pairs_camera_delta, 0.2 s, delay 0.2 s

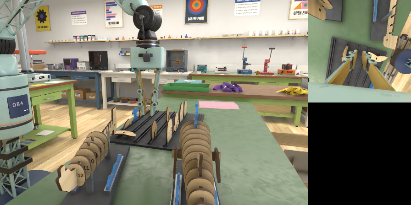R -24 26 830, 0 98 21, -99 -4 17, 22. Camera 363, 0 -98 -22

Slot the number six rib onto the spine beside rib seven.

position x=+22 y=+16 z=+49 rotation rx=+0.6 ry=+7.6 rz=+1.2
